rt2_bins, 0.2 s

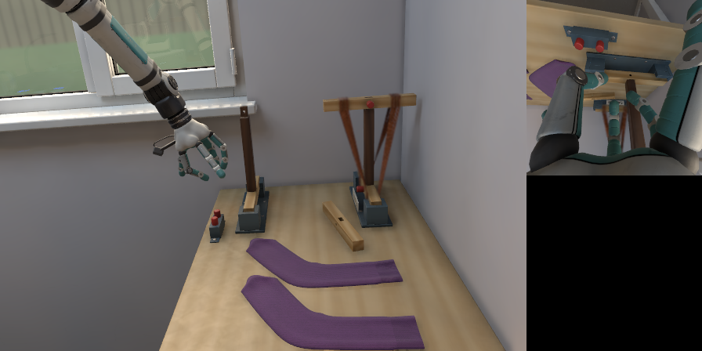R 633 328 162, 41 -4 -91, 81 47 34, 42, tips 0 -29 146, 112 -36 129, 17 23 147, -17 23 147, -110 -36 132. Base. Camera 550 -817 563, 18 92 -35, 97 -22 -8

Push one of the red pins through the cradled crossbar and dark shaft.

0 121 122 124 166 137 101 187 128 128 128 128 128 128 128 128 128 128 128 128 128 128 128 128 128 128
